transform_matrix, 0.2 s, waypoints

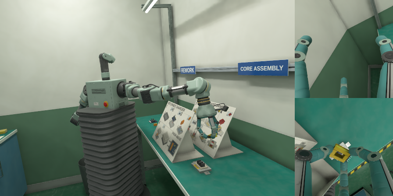R -170 -837 179, -8 -20 -98, -93 37 1, 35, tips 0 -34 146, 18 11 146, -19 11 147. L 447 315 271, 94 -33 -7, -33 -94 -5, 142, tips 0 82 147, 71 -41 147, -71 -41 147. Base. Camera -1048 -1073 520, 82 54 -16, 54 -84 -9
right matrix: -0.356 -0.931 -0.084 -0.170 -0.910 0.365 -0.195 -0.837 0.213 0.007 -0.977 0.179; gripper: 0.035; thumb: 0.000 -0.034 0.146; index: 0.018 0.011 0.146; middle: -0.019 0.011 0.147
left matrix: 0.052 -0.331 0.942 0.447 -0.068 -0.942 -0.327 0.315 0.996 -0.047 -0.071 0.271; gripper: 0.142; thumb: 0.000 0.082 0.147; index: 0.071 -0.041 0.147; middle: -0.071 -0.041 0.147
base: 0.000 0.000 0.000

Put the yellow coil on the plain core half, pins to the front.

right matrix: -0.601 -0.799 -0.019 -0.182 -0.798 0.601 -0.039 -0.790 0.043 -0.008 -0.999 0.107; gripper: 0.020; thumb: 0.001 -0.028 0.144; index: 0.005 0.006 0.140; middle: -0.008 0.008 0.142
left matrix: 0.051 -0.331 0.942 0.448 -0.067 -0.943 -0.327 0.315 0.996 -0.047 -0.071 0.271
